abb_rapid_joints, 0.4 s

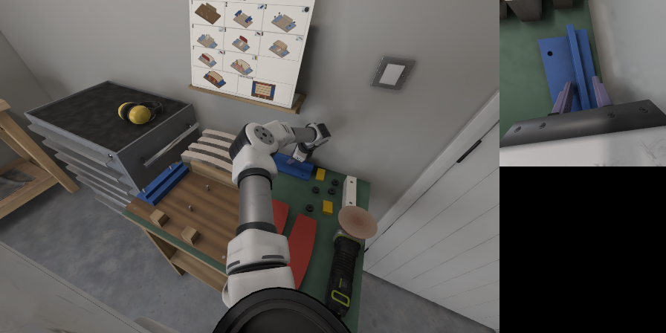R joints -30 98 120 65 100 66 49, 939 102 50, 28 38 -88, 96 -7 27, 36. Torso joints 668. Base. Head 22 45. Camera 246 31 662, 66 27 -71, 37 -93 0
MoveAbsJ [-29.7,97.6,120.0,65.3,100.1,66.5,49.2], vmax, fine, tool0;
g_MoveTo 36.2;
Set_torso [667.7];
Set_base [0.0,0.0,0.0];
Set_head [22.0,44.9];

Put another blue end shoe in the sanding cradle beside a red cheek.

MoveAbsJ [-29.5,97.0,120.2,64.5,100.3,65.9,49.7], vmax, fine, tool0;
Set_base [-0.1,0.1,0.0];
Set_head [21.9,44.9];
